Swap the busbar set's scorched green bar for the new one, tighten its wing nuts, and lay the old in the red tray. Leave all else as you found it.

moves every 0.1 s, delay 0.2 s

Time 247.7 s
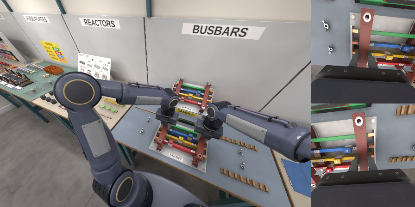C544 R559631316500600500592500461026e576537248 L513632335500600500592500461026e448541305

R500503499 L500502499
R499505499 L500506499
R499508499 L500509499
R500510499 L499510499
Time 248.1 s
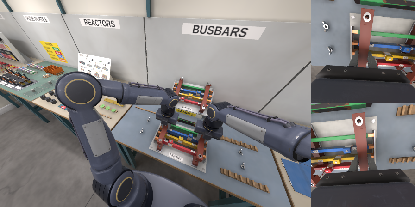C544 R559633316500600500592500461026e576537249 L514633336500600500592500461026e449541306

R500512499 L499512499
R500512499 L500511499
R500511499 L500511499
R500509499 L500509499
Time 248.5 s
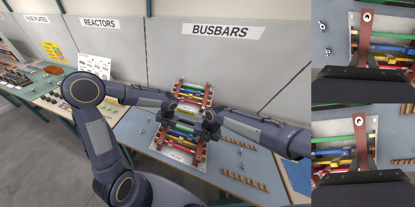C544 R559638316500600500592500461026e575538251 L514638336500600500592500461026e450542308

R500507499 L500507499
R500505499 L500504500
hold
R500500499 L500500500
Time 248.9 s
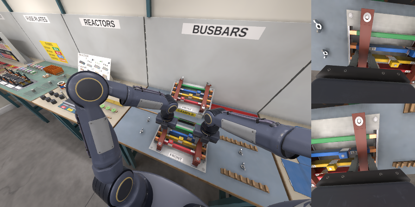C544 R559642316500600500592500461026e575538254 L514641336500600500592500460026e451543310

hold
L500499500
hold
hold
hold
R499499500
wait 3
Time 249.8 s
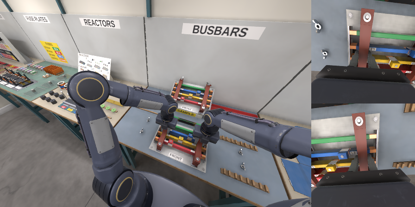C544 R559642316500600500592500461026e575538254 L514642336500600500592500460026e451543310

R500500499500500500516 L500499500500500500516
hold
hold
hold
hold
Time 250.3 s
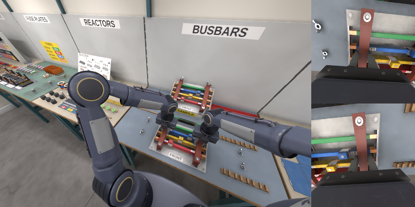C544 R559642316500600500592500461042e575538254 L514642336500600500592500460028e451543310

hold
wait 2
R500486499 L499486499
R502472499 L498472501
R510467498 L492467507
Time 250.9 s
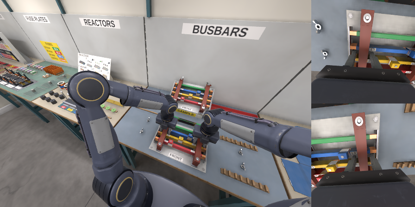C544 R559642316500600500592500461042e575538253 L514641336500600499592500460042e451543309

R521472496500500500493 L484473514500500500493
R536483494 L474483526
R548493493500499500500 L466493535
R557499492 L460499541500499500500
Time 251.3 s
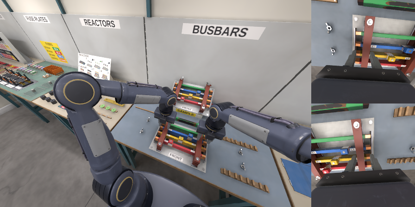C544 R565630315500600500592500461042e578537245 L509630340500600500592499460041e446541304

R563499491 L457501543
R564499490 L462506537
R564500489500499499500 L468514530
R561502490 L479526520
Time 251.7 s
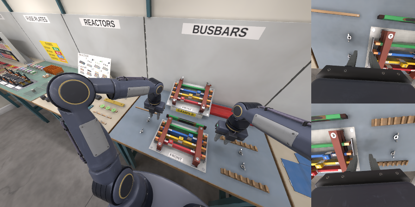C544 R589629312499600500593500462035e582538241 L493629357501600499592499461035e442542306

R555506491 L488534512e499511519
R543515493 L495534505e500510518
R530525495 L498526501e501508513
R517533497 L500516498
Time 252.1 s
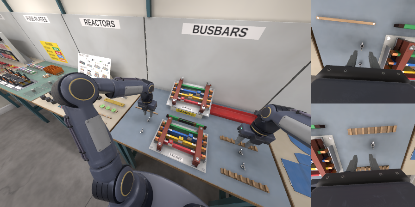C544 R613631308500600500593500463035e587540243 L485641365500600499592499461035e441546312

R507534498 L500506499
R501526499
R499516499
R499506500
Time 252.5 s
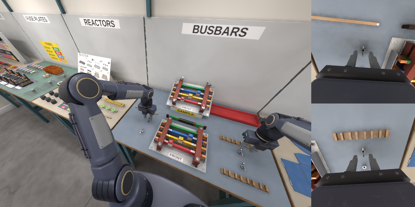C544 R619644308500600499593500463035e590543249 L485646365500600499592499461035e441547314

hold
hold
hold
hold
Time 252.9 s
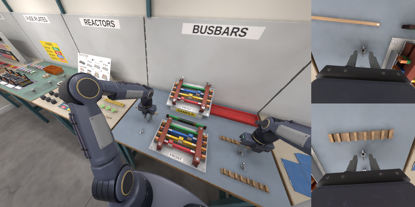C544 R619647308500600500593500463035e591543250 L485646365500600499592499461035e441547314

R499504499500499500500 L500504499
R500509499 L500510499
R500515499 L500516499
R500518499 L499518499
R499514499 L499514499
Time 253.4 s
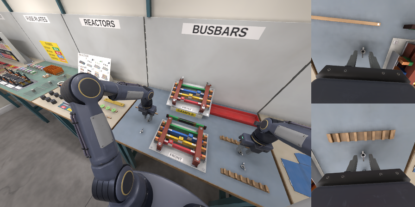C544 R619650308500600500593500464035e592544252 L485650365500600499592500461035e442548316

R500507499 L499507500
hold
L500500499
R499499499501500500465 L500499499500500500465
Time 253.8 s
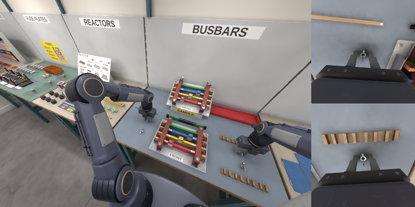C544 R619654308500600500593500464035e593545254 L485654365500600499592500461035e443550318

hold
hold
hold
hold
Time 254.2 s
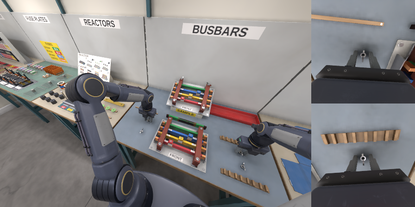C544 R619654308500600500593500464029e593545253 L485654365500600499592500461034e443550318

hold
hold
hold
R500494499 L500493499
R500485499 L500485499
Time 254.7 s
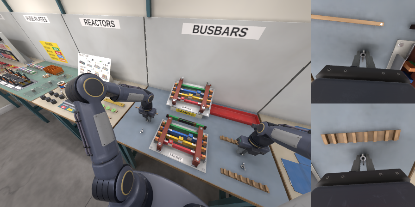C544 R619654308500600500593500464016e593545253 L485654365500600499592500461016e443550318

R500471499 L500472499
R499460500500499500500 L500460499
R494454503500494500500 L504454498500494500500
R488457506500486500500 L508457497500486500500
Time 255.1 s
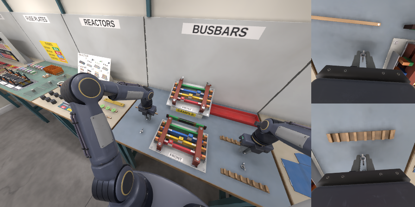C544 R619644308500600500593500464016e590542248 L485644365500600500592500461016e441546313

R478466512500475500500 L516467496500475500500
R469479517500465500500 L522479495500465500500
R460490523499455500500 L529491494500454500500
R454497526500448500500 L533497492500448500500
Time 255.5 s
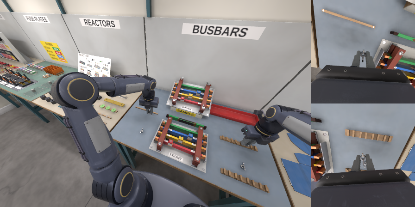C544 R611630313500600501600500497016e587540244 L491630364500600500600500493016e444543308

R450500529500444500500 L536499492500444500500
R451500527500444500500 L535499492500444500500e521501508
R450499528500443500500 L535500491500442500500
R451499527501444501500 L535500491500443499500
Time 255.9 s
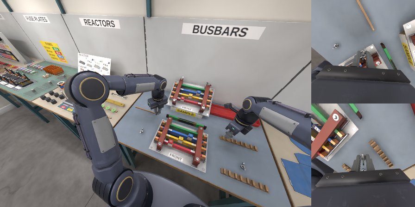C544 R592629324500600500575500566016e586541251 L505629361500600500577500563016e452543310

R456499525501450501500 L532499492501449499500
R462500521500456500500 L528499494501455500500
R471503516500467500500 L521503495500465500500
R480506510501478500500 L514506496500476500500
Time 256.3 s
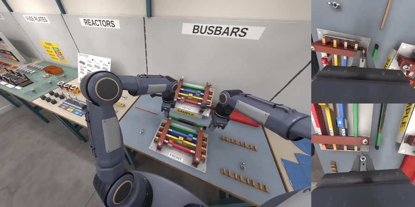C544 R574629334500600500512500599016e585545261 L519629358500600500515500599016e462543311

R490506504501489500500 L507506497500487499500
R496504501 L503503498
L500501499500499500500
hold
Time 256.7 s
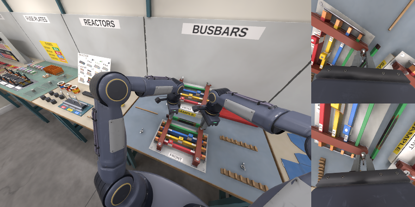C544 R568632337500600500491500600016e585546265 L523632357501600500492500600016e466543311

hold
hold
R500500499 L499500500
R500501499 L499502500
R500505499 L499505500
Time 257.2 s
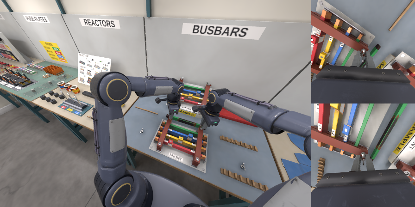C544 R569632337500600500491500600016e585546265 L523632357500600500492500600016e466543312

R500507499 L499507499
R500508499 L500507499
R500506500 L500506499
R500504499 L500504499
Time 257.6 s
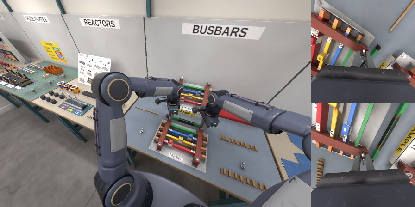C544 R569635337500600500491500600016e585547266 L523635357500600500492500600016e467544312

hold
R500500499
hold
hold
R500500499500500500514 L499500499500500500514
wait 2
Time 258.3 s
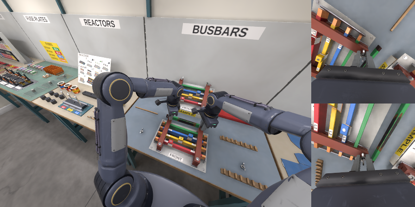C544 R569636338500600500491500600016e586547267 L523636357500600500492500600016e467544313

hold
hold
hold
R499495499 L500495499
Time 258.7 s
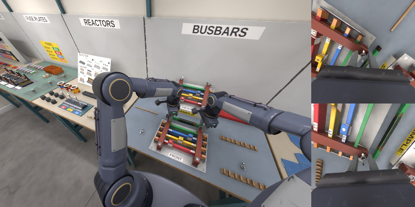C544 R569636337500600500491500600030e585547266 L523636357500600500492500600030e467544313

R499488499 L500488499
R499483497 L499483497
R498483494 L498483494
R496487490500500500482 L496487490500500500482
R495494488 L495493487
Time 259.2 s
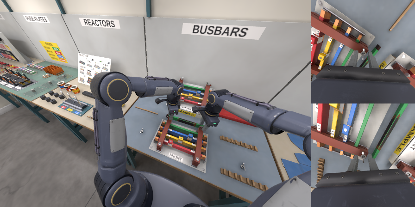C544 R569631337500600500491500600030e585546264 L522631357500600500492500600030e465543310

R495498489 L495498489
hold
L499500498
R500500499
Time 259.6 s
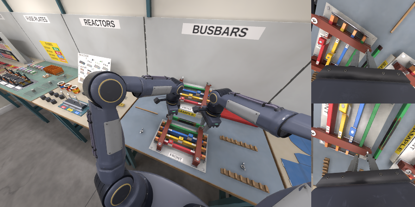C544 R567629333500600500491500600017e585544261 L521629353500600500492500600012e463541308

R500500499500500500488 L500500499500500500488
hold
hold
L499499499
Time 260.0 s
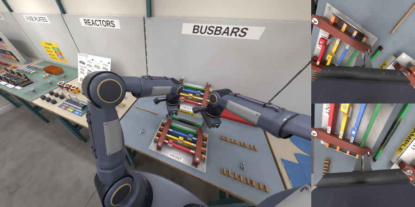C544 R567629333500600500491500600000e585544261 L521629353500600500492500600000e463541308

R499503499 L499502499
R499508499 L500508499
R500511499 L500511499
R500509499 L500508499
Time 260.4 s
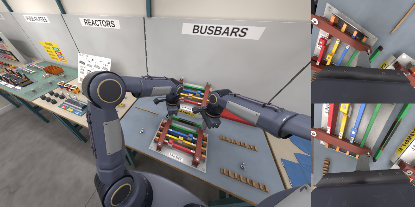C544 R567631333500600500491500600000e585544261 L521630353500600500492500600000e463541308

R500504499 L499504499
R500501499
hold
hold
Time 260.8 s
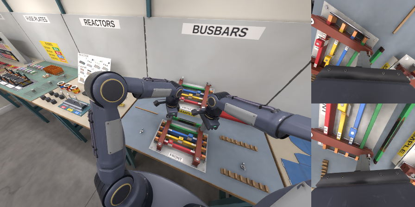C544 R567633333500600500491500600000e585545262 L521633352500600500492500600000e464542309

R493499504 L493499505
R487499510 L488498511
R489499519 L490499520e497505509
R496500525 L497499526e504509515
R511500526 L511500526
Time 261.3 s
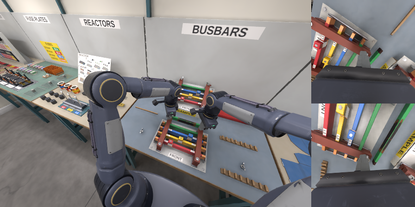C544 R564633335500600500491500600000e584546266 L518633355500600500492501600000e463543311

R526500516 L526500515
R532499497 L532499495
R527499480 L527499479
R511499468 L511499468
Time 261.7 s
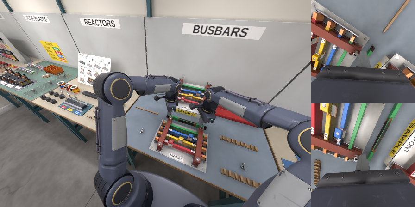C544 R570633344500600500491500600000e586549269 L524633363500600499492501600000e470546315

R494499467 L494499467
R477499475 L478499475
R468500489 L468500490
R469500509 L469500510
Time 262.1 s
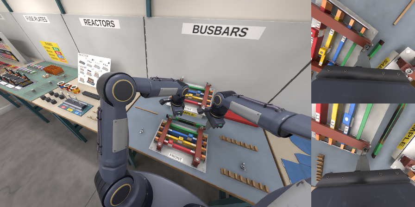C544 R573633332500600501491499600000e586545260 L527633352500600500492500600000e466542310

R476500523 L477500523
R494500531 L495500531
R510500530 L510500530
R526500518 L524500518
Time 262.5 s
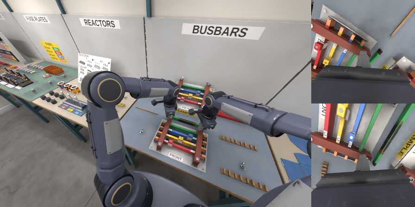C544 R562633337500600500491500600000e583547268 L517633357500600500492500600000e463543311

R533499503 L532500503
R529499484 L529499484e513503501
R518499471 L518499471e503496493
R499499467 L498499466e491490487
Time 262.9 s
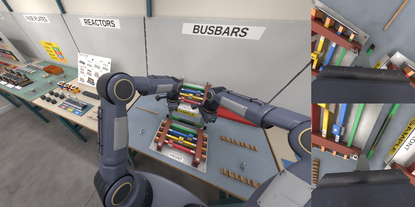C544 R572633343500600500491500600000e587549268 L526633362500600500492500600000e471546315

R484499470 L484499469e483488484
R471500486 L471499486e478492488
R466500502 L467500503
R472500519 L473500520
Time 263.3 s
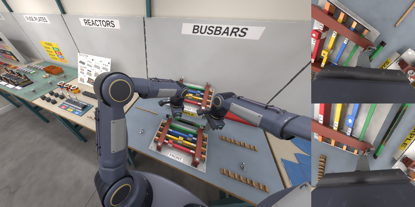C544 R571634331500600501491499600000e586545260 L525633351500600500492500600000e464542309

R487499530 L488500530
R506500531 L507500531
R521500524 L521500524
R531500506 L531499506
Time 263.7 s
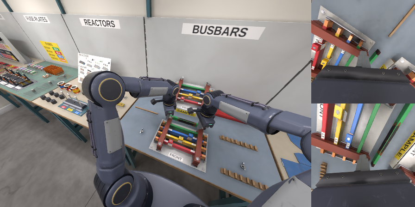C544 R563633340500600500491500600000e584548270 L517633360500600500492500600000e464544313

R532499490 L532499490
R522499474 L521499474
R506499467 L506499466
R487499470 L488499469
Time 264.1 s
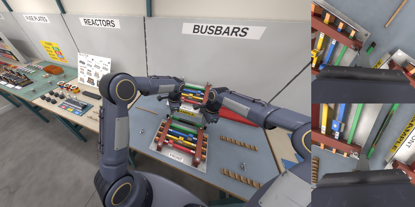C544 R574634341500600500491500600000e587548266 L528633361500600500492500600000e471546314

R474499480 L474500480
R466500497 L466500498
R468500513 L469500514
R483500527 L484500528
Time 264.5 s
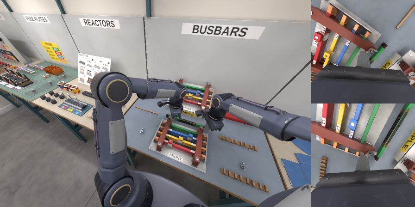C544 R568634331500600501491499600000e585545261 L522633351500600500492500600000e463541308

R499500533 L499500533
R517500526 L517500526
R529500513 L529500513e521512516
R533499494 L532499493e518506508
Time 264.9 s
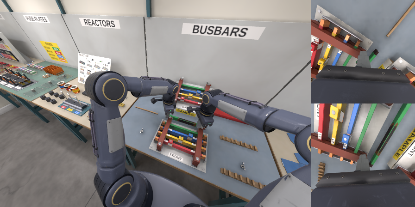C544 R564634342500600500491500600000e584549271 L518634362500600499492501600000e466545314

R527499479 L527499479e511500498
R510499468 L511499468
R494500467 L495499466
R480499477 L480499476
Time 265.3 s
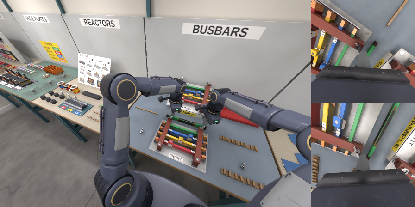C544 R575634339500600501491499600000e588547264 L529634359500600500492500600000e470545313

R473499490 L474499490
R480499501 L480500501
R491500504 L492500503
L499500503
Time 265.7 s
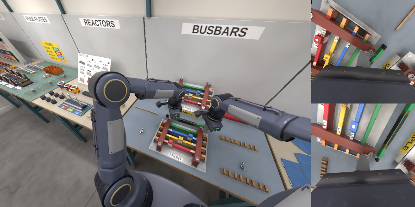C544 R567634331500600501491499600000e586545261 L522634351501600500492500600000e464542309

R501500502
hold
hold
hold
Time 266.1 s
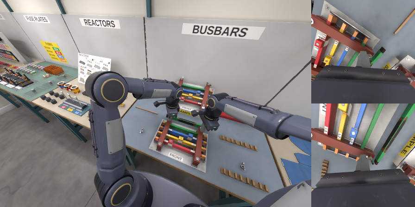C544 R567634332500600500491500600000e586545263 L521634352500600499492501600000e464542310

R501492502 L500492502
R502486501500501500500 L500486501501501500500
R505484497501506500500 L496485500501505500500
R509490490501512500535 L490490497500512500535
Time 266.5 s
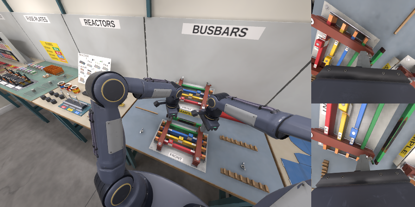C544 R567633333500600500491500600000e586545262 L521632353500600500492500600000e464542309

R517495482500523500500 L481495494500523500500
R526498474500534500500 L472498493500534500500
R534499466500545500500 L463500491500545500500
R540499461500552500500 L458499490500552500500
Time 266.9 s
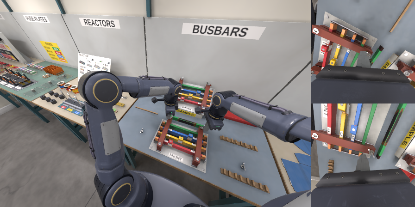C544 R572629328500600500514500599000e586542254 L516629351500600500515500599009e457540306

R541499459500555500500 L456499489500555500500
R543500458499557500500 L455499489500557500500
R542500459499555500500 L456500489500556500500
R542500459499555500500 L456500490500555500500
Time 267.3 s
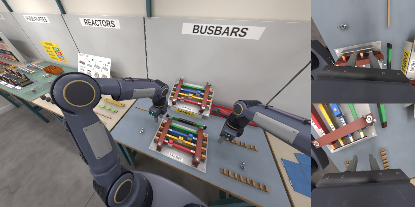C544 R588629312500600501578500563035e585538238 L498629348500600500578500563035e444538298

R539502462500551499500 L460504490500550501500
R534507466500545499500 L466509491500543501500
R526517474499535500500 L475521494500532501500
R518527482499524500500 L484530496500521500500
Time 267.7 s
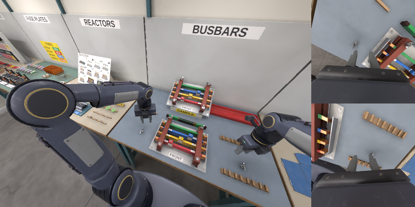C544 R605630296500600501600500492035e584537228 L481630344500600500600500494035e437537288

R510534490500513500500 L491534498500511500500
R504533496500505499500 L496531499
R500524499 L500521499
R499513499 L500510499
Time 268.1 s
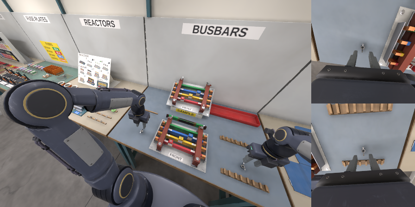C544 R612641290500600500593500462035e586538232 L475642343500600500595500468035e437538292

R499505498 L499503499500500500500
hold
hold
hold
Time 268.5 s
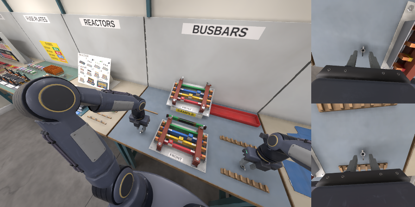C544 R612647290501600500593499462035e587539234 L475646343500600500595500468035e438539294

L500499499
R500500500 L500500499
R500504500 L500504499
R499509500 L500509499500501500500
R499515500 L500515499
R500517500 L500518499
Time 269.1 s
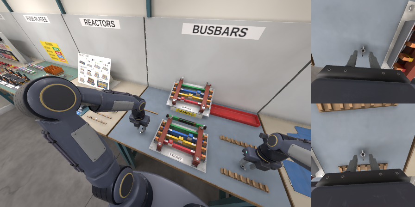C544 R612648290501600500593499462035e587539235 L476648343500600500595500468035e438539296

R500513499 L499514499
R499506499 L499507500
R499502499
hold
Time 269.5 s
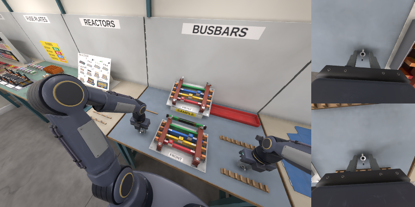C544 R612654290501600500593499463035e589540239 L475654343500600500594500467035e440540300

L500499499
R500499499500500500465 L500499499500500500465
hold
hold
hold
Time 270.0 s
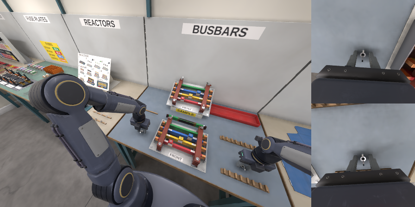C544 R612654290501600500593499463035e589540239 L476654343500600500594500467035e440540300

hold
hold
hold
hold
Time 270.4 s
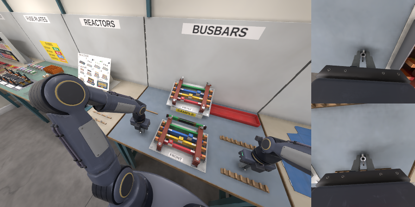C544 R612654290501600500593499463016e589540239 L476654343500600500594500467016e440540300

R499493499 L500494499
R499485499 L500485499
R499471499 L499471499
R498461499500499500500 L500461499500499500500
R493455500500494500500 L503455496500494500500
R486456501500486501500 L507457493500487500500
